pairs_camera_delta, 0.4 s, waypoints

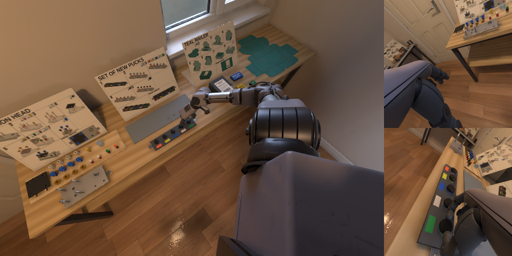R -25 -41 964, 4 43 90, -92 36 -14, 12, tips 13 27 108, 22 63 109, 5 43 65, -12 41 57, -27 38 53. L -233 591 463, 0 45 90, 97 22 -11, 96, tips 15 12 123, 26 -105 124, 5 -106 125, -16 -106 122, -40 -102 103. Base. Camera 865, 0 -45 -89

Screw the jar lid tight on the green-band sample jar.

R: position x=+3 y=+3 z=+4 rotation rx=+0.0 ry=+14.6 rz=+30.9 grip=-12 thumb thumb_x=+5 thumb_y=+22 thumb_z=-9 index index_x=-1 index_y=-19 index_z=-11 middle middle_x=+0 middle_y=+1 middle_z=-2 ring ring_x=+0 ring_y=+1 ring_z=-1 little little_x=+0 little_y=+1 little_z=-2 | L: position x=+0 y=+1 z=-1 rotation rx=-0.2 ry=+0.0 rz=+0.0 thumb thumb_x=+0 thumb_y=+0 thumb_z=+0 | base forward=+0 left=+0 turn_left=+0.0
